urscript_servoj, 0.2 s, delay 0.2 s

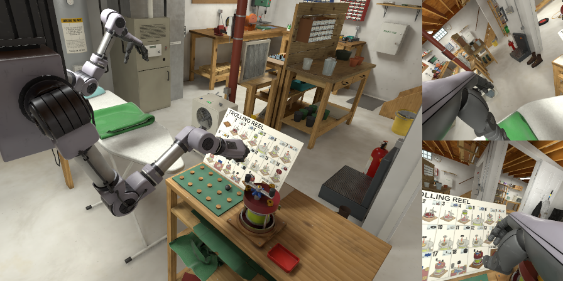R joints 14 -2 106 -13 -61 38, 609 -281 202, 47 19 -86, 79 -53 31, 30, tips 15 24 124, 22 69 125, 5 69 125, -11 40 66, -27 38 59. L joints 53 27 97 28 -112 3, 592 426 416, 0 0 -100, -100 0 0, 96, tips 15 12 123, 26 -105 124, 5 -106 125, -16 -106 122, -40 -102 103. Torso joints 804. Base. Camera -115 -852 805, 61 60 -51, 73 -68 7
servoj([0.2503, -0.0337, 1.8523, -0.2240, -1.0707, 0.6611]) # right
rq_move(175) # right
set_thumb([0.015, 0.024, 0.124]) # right
set_index([0.022, 0.069, 0.125]) # right
set_middle([0.005, 0.069, 0.125]) # right
set_ring([-0.011, 0.040, 0.066]) # right
set_little([-0.027, 0.038, 0.059]) # right
servoj([0.9238, 0.4738, 1.6885, 0.4920, -1.9532, 0.0575]) # left
rq_move(0) # left
set_thumb([0.015, 0.012, 0.123]) # left
set_index([0.026, -0.105, 0.124]) # left
set_middle([0.005, -0.106, 0.125]) # left
set_ring([-0.016, -0.106, 0.122]) # left
set_little([-0.040, -0.102, 0.103]) # left
set_torso([0.804])
set_base([0.000, 0.000, 0.0000])

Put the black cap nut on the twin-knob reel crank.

servoj([0.2487, -0.0346, 1.8531, -0.2251, -1.0697, 0.6612]) # right
servoj([0.9227, 0.4745, 1.6897, 0.4933, -1.9535, 0.0581]) # left
set_base([-0.007, 0.019, -0.0016])
